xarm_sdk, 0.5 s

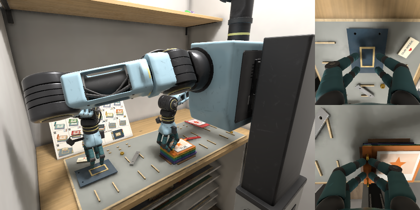R 309 63 69, 0 -1 -100, 0 -100 1, 4, tips 19 -11 129, 19 9 129, -19 9 129, -19 -10 129. L 405 379 74, 0 0 -100, 100 0 0, 36, tips 18 26 131, 19 -26 131, -19 -26 131, -19 26 131. Base. Camera -256 520 501, 78 -55 -29, -58 -81 -1
right.set_servo_cartesian([309.4, 63.2, 69.2, 179.5, 0.0, 0.1])
right.set_gripper_position(27)
right.move_thumb(18.6, -10.6, 128.7)
right.move_index(18.6, 9.2, 129.1)
right.move_middle(-18.6, 9.3, 129.2)
right.move_ring(-18.6, -10.2, 129.2)
left.set_servo_cartesian([404.6, 378.5, 73.6, 179.8, 0.1, 89.9])
left.set_gripper_position(272)
left.move_thumb(18.5, 26.0, 131.4)
left.move_index(18.6, -26.0, 131.3)
left.move_middle(-18.6, -25.8, 131.3)
left.move_ring(-18.6, 25.7, 131.3)
base.move(0.0, 0.0, 0.0)

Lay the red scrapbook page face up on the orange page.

right.set_servo_cartesian([309.7, 62.5, 96.0, 179.5, -0.1, 0.1])
right.set_gripper_position(184)
right.move_thumb(18.6, -20.9, 131.4)
right.move_index(18.6, 20.1, 130.8)
right.move_middle(-18.6, 19.8, 130.8)
right.move_ring(-18.6, -20.5, 130.8)
left.set_servo_cartesian([404.6, 378.6, 73.7, 179.8, 0.0, 89.9])
left.set_gripper_position(276)
left.move_thumb(18.5, 26.2, 131.4)
left.move_index(18.6, -26.4, 131.4)
left.move_middle(-18.6, -26.2, 131.3)
left.move_ring(-18.6, 26.0, 131.4)
base.move(0.1, 0.0, 0.0)
